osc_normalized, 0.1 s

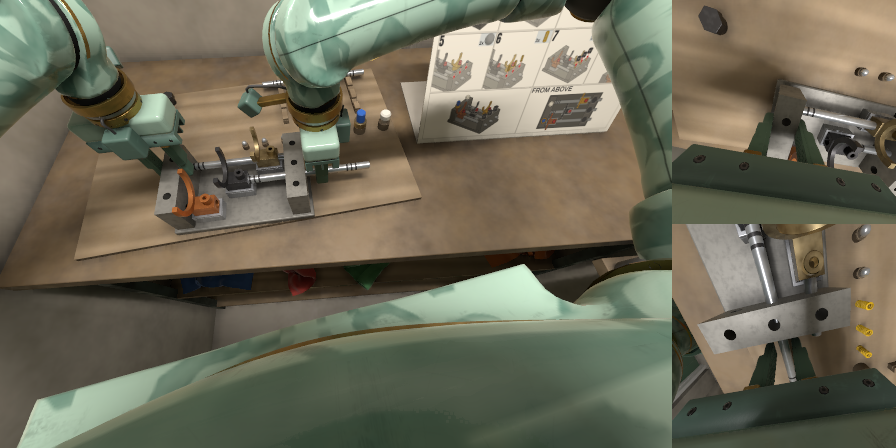R 428 -56 894, 1 0 -100, 99 -11 1, 22. L 480 185 912, 0 0 -100, -11 -99 0, 30. Base. Camera 166 -14 1252, 39 -10 -91, -25 -97 0

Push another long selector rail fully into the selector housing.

[-0.011, -0.118, -0.007, 0.006, -0.001, 0.000, 0.60, 0.000, 0.000, 0.000, 0.000, 0.000, 0.000, 0.65, 0.000, 0.000, 0.000]
